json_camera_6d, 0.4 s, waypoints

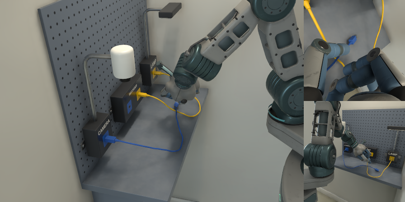R 98 -21 1120, -1 27 96, 100 -9 4, 26, tips 0 -25 157, -14 0 131, 0 20 158, 23 0 97. Base. Camera 1464, -7 -86 -50
{"arm": {"position": [0.098, -0.021, 1.120], "rotation": [-0.094, -0.960, 0.264, 0.995, -0.088, 0.035], "gripper": 0.026, "thumb": [0.000, -0.025, 0.157], "index": [-0.014, 0.000, 0.131], "middle": [0.000, 0.020, 0.158], "ring": [0.023, 0.000, 0.097]}, "base": [0.000, 0.000, 0.000]}

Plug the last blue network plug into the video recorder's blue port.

{"arm": {"position": [0.105, -0.017, 1.123], "rotation": [-0.006, -0.966, 0.257, 0.996, -0.027, -0.081], "gripper": 0.026, "thumb": [0.000, -0.025, 0.158], "index": [-0.017, 0.000, 0.129], "middle": [0.000, 0.021, 0.158], "ring": [0.023, 0.000, 0.099]}, "base": [0.000, 0.000, 0.000]}
